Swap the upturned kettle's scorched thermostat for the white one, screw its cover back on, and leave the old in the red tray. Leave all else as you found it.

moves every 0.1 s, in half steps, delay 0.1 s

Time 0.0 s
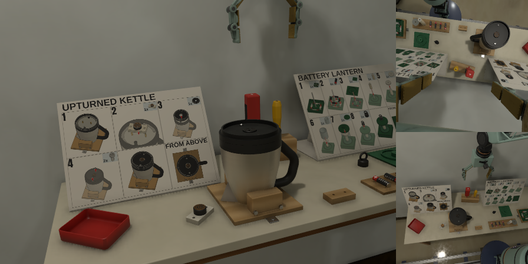C516 R554513513500600500404500472176e625366443

hold
R502500500
R504500504 B500500501
R507500505500502500500 B500500503
R507500507 B500500505
R511500511500502500500 B500500506
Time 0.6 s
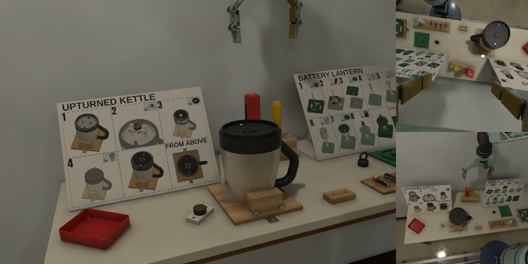C516 R554513513500600500404500471176e625366443

R515500515500504500500 B500500507
R518500516 B500500509
R520500516500504500500 B500500511
R522500520500504500500 B500500512
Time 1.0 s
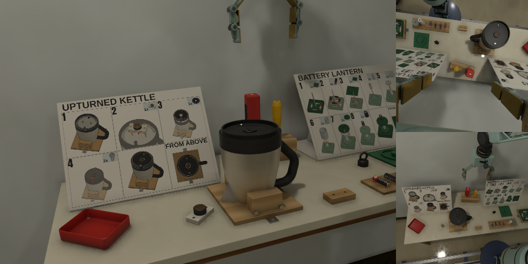C516 R554513513500600500404500472176e625366443

R524500524500506500500 B500500513
R527500526500506500500 B500500514
R529500527502506498500 B500500515
R531500529502506498500 B500500516
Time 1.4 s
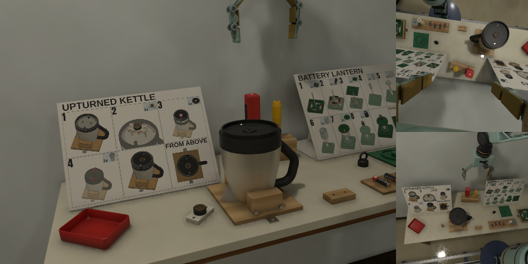C516 R554513513500600499404499472176e625366443

R533500531500506500500 B500500517
R535500533500508500500 B500500519
R537500533500508500500 B500500520
R539500534502508500500 B500500521
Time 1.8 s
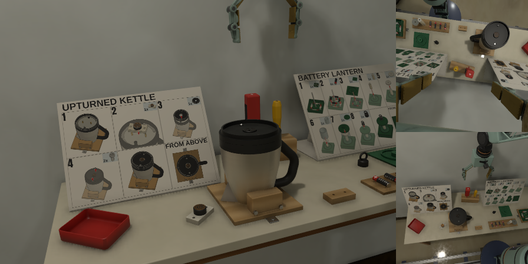C516 R554513513500600499404500472176e624366443

R542500538502508500500 B500500521
R542500538500508498500 B500500522
R542500540500508498500 B500500522
R544500540502510500500 B500500523
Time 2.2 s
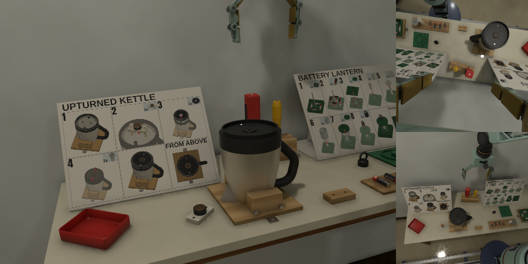C516 R554513513500600500404499471176e624366442

R546500540502510500500 B500500524
R544500542500508498500 B500500524
R544500544500508498500 B500500524
R546500542502510500500 B500500525
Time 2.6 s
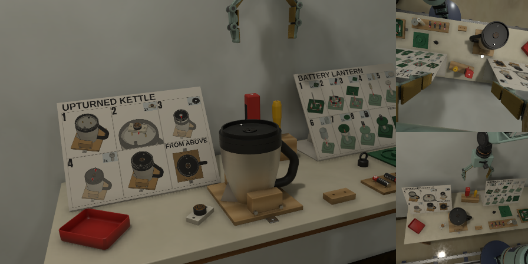C516 R553514513500600499404500471176e624366442

R548500542502510500500 B500500525
R546500542502510498500 B500500524
R546500544500510498500 B500500524
R546500542500510500500 B500500525
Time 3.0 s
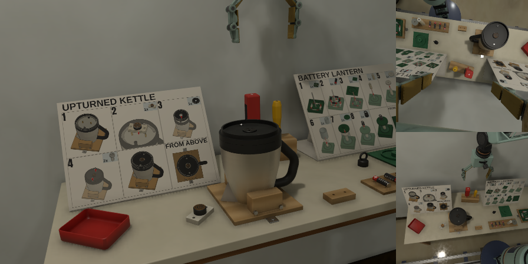C516 R553513512499600500404499471176e623365442

R546500544502510500500 B500500525
R546500542502508498500 B500500524
R544500540502508498500 B500500523
R542502540500510500500 B500500523
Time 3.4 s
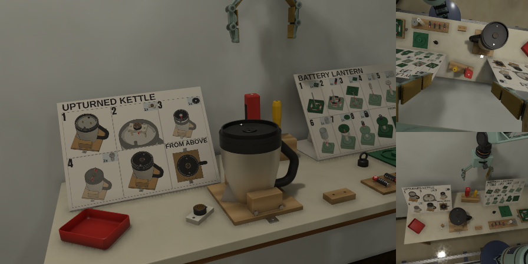C516 R553513512500600500404500471176e623365441

R542500538500510500500 B500500522
R542500538502508498500 B500500522
R540500536502508498500 B500500521
R537500535502508500500 B500500520
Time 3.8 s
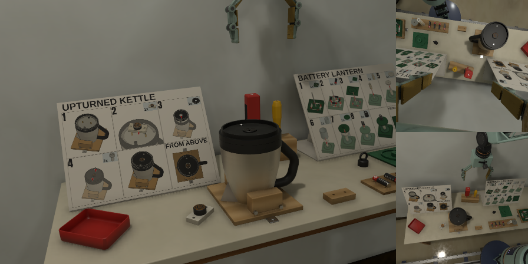C516 R553514512500600500404500471176e623365441

R535500535500506500500 B500500519
R533498531500506500500 B500500518
R531500529502506498500 B500500517
R531500527502506498500 B500500516
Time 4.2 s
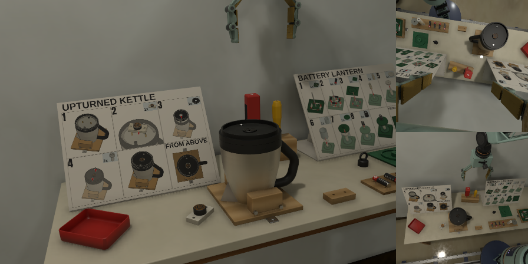C516 R552513512499600499405499470176e622365441

R527500526500506500500 B500500515
R524500524500506500500 B500500513
R522500522500506500500 B500500512
R520500520 B500500511
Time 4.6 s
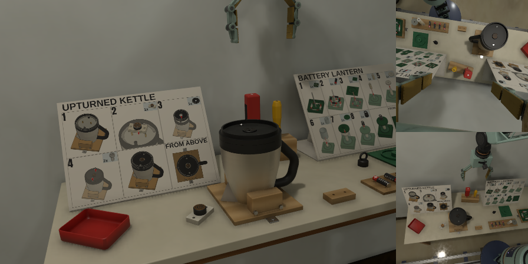C516 R552513511500600500405500470176e622365441

R518500518502504498500 B500500510
R515500513 B500500509
R513500511500502500500 B500500507
R511500509500502500500 B500500505
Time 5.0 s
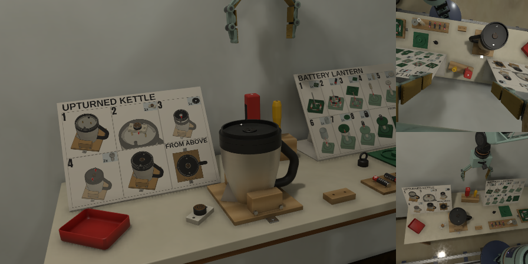C516 R552513511500600500404500470176e622365440

R507500507 B500500504
R502500504
hold
hold
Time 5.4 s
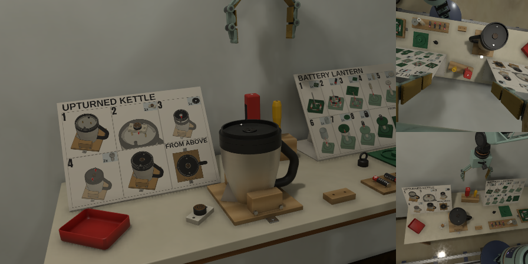C516 R552513511500600500405500470176e622365440

hold
R498504500500494500460
R498508500502486500460
R496514500504478502460
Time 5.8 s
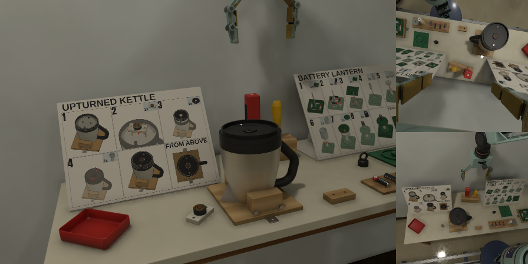C516 R552514511500600500405500468176e622366440

R494518501504470504500
R492520501504466504460
R492522501506466503460
R492520499506466503460
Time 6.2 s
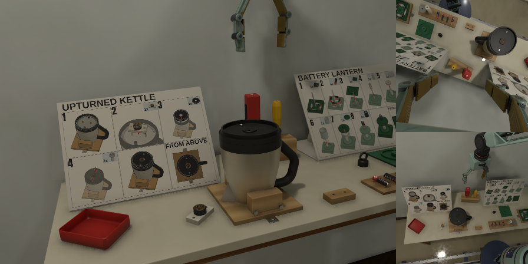C516 R551518511499600502414500449139e621366441

R494520501504466504460
R494522501504464504465
R494522501505466506500
R492520501505466506500
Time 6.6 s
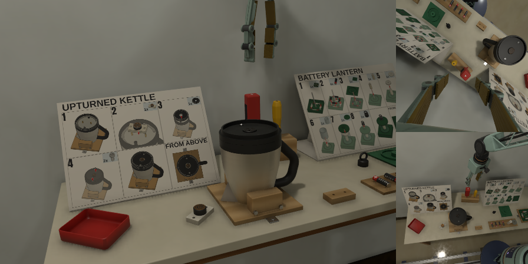C516 R549522511495600505431501427081e620367441

R492520501503466506500
R492522501503466506500
R492522501503466506500
R492522501503464506500
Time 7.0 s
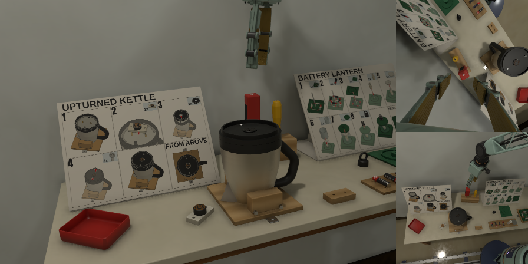C516 R547526511491599506450500414075e619367442

R494520499503464506500
R494520499503466506500
R492520499501466506500
R492522501501466506500
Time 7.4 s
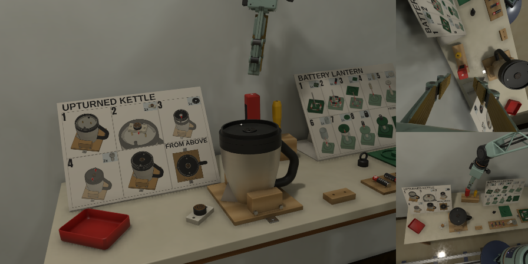C516 R546531511486599504475501403075e619369445

R494520503501466506500
R494518501499468506500
R494518501499472506500
R494514501498480504500
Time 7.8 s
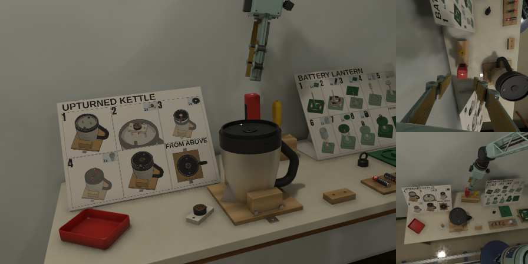C516 R544536511481598500504500400075e618371449

R498506498500488502500
R500502500500496502500
hold
hold
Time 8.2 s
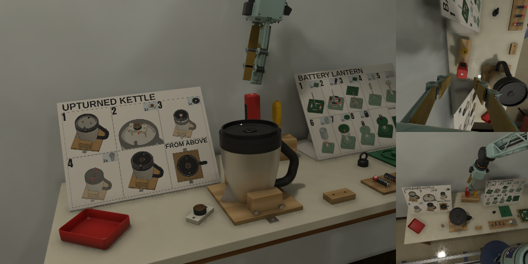C516 R543538511480598497515500401075e617373451

hold
hold
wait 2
R498520500
R496544500
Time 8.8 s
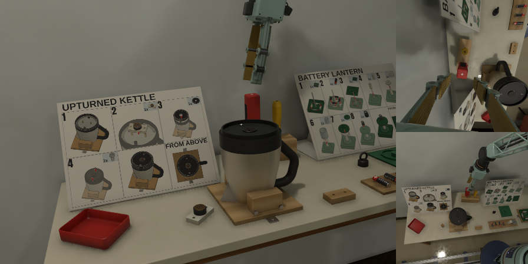C516 R543538511479598497514500401075e617373451

R496578502
R498598502
R498610500
R500610500
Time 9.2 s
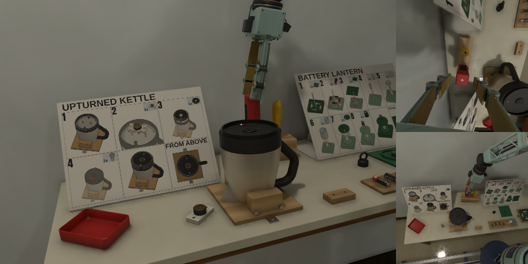C516 R543553512480598497514500401075e611380458

R502598500
R502582502
R501554508
R498530516
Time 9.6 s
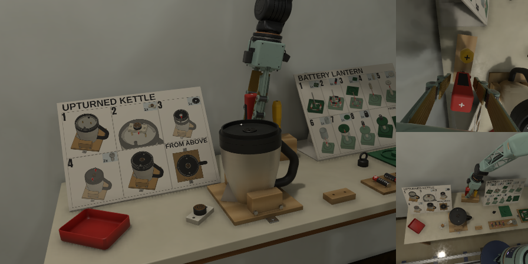C516 R543575512480598496515499401075e602392468

R498510520
R498502518
R497498514
R498498504
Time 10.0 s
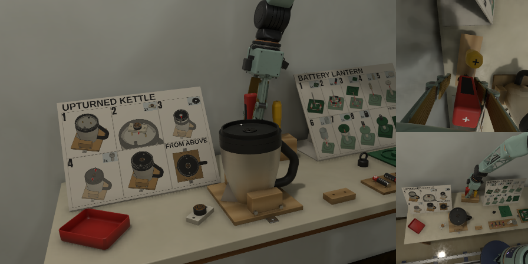C516 R542579515479598497514500401075e601396472

R501488490
R502476480
R502470478
R502476482
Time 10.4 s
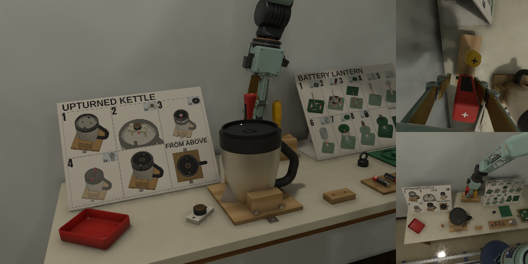C516 R542576514479598497514500401075e602393470

R503488490
hold
hold
R498500500
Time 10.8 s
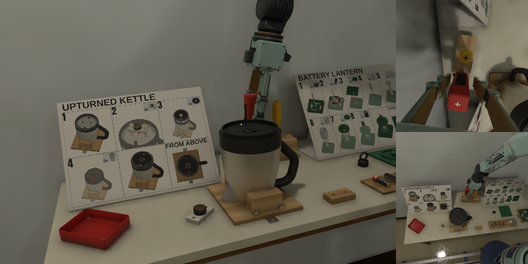C516 R543573512479598498514501401075e603390467

hold
hold
hold
R500500500500500500460
R500500500500500500460
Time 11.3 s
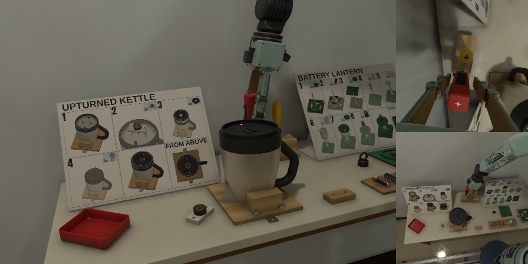C516 R543573512479598497514500401075e603390467

R500500500500500500460
R500500500500500500460
R500500500500500500460
R502500500500500500460
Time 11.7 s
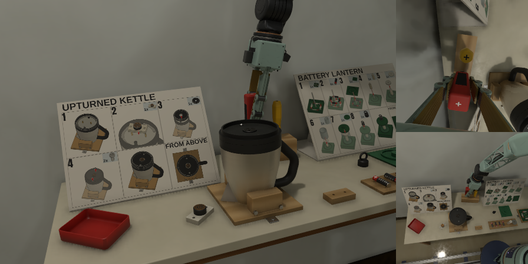C516 R543573512479598497514500401042e603390467

R502500500500500500490
R500500500500500500490
R500490500500500498490
R500472500
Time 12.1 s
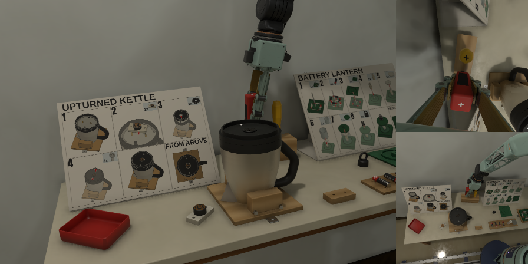C516 R543573512479598497514500401041e603390467

R500444500
R502414500
R500396500
R500390498
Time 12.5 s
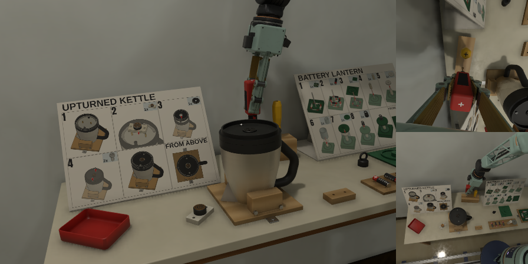C516 R543562512479598498514501401041e607384462

R495392494
R493394485
R485402469
R475410450
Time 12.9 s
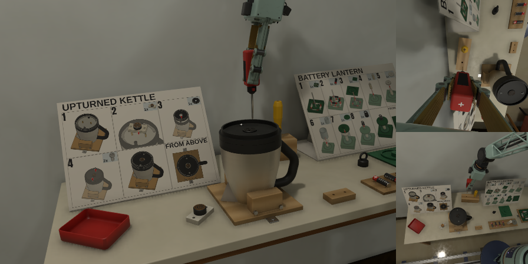C516 R542538510479598498514501401041e616372450

R468426433
R462446419
R457468410
R455484404
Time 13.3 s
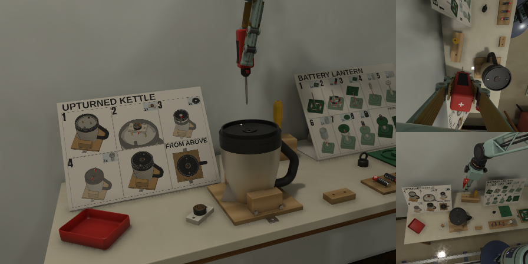C516 R535522494480598499514501401041e620364436

R457494408
R460498415
R468498433
R480498456
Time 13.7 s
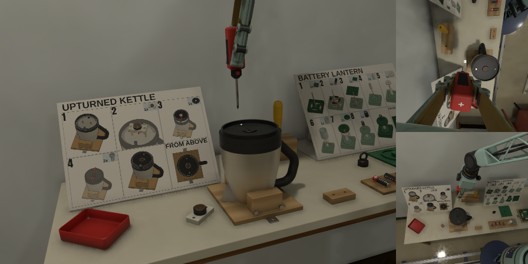C516 R526520474480598499514502401041e618362425

R490498477
R497498490
hold
hold
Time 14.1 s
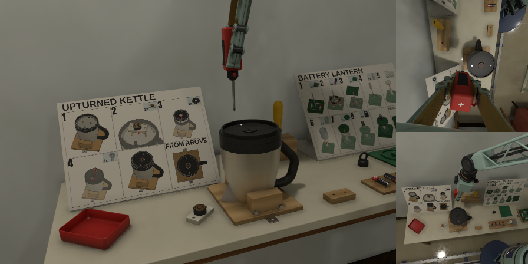C516 R524520470480598498514500401041e617361423

hold
hold
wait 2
R506498481500500502500
R511500463
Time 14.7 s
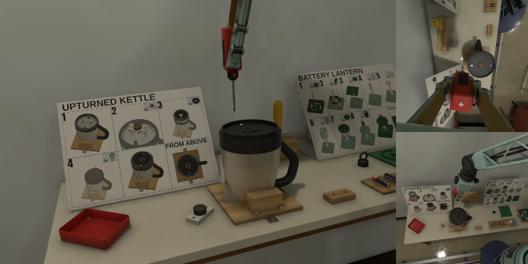C516 R524520469479598497514500401041e617361423

R515502448500500502500
R515508448
R511516467
R505522487
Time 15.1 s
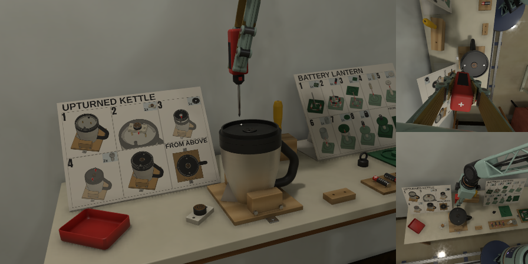C516 R527522460478598498514501401041e620359418

R500524500496500500500
R500518500
R502512500
R500510500
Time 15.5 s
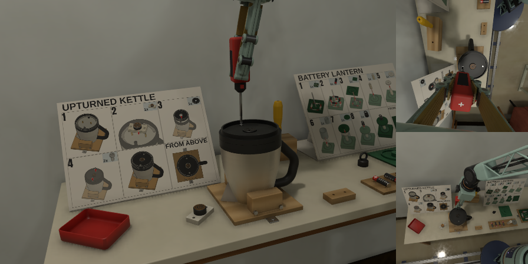C516 R527527458478597496514499401041e617360419

hold
hold
R500508500
hold
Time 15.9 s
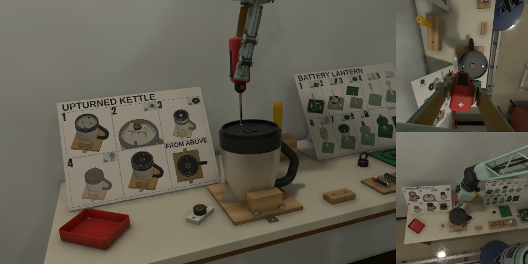C516 R527527458478597496514499401041e617360419

hold
hold
hold
hold
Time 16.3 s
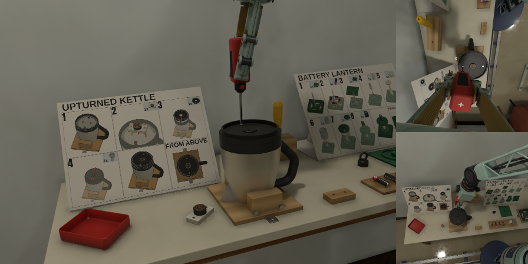C516 R527527459478597496514499401041e617360419

hold
hold
R500508500
hold
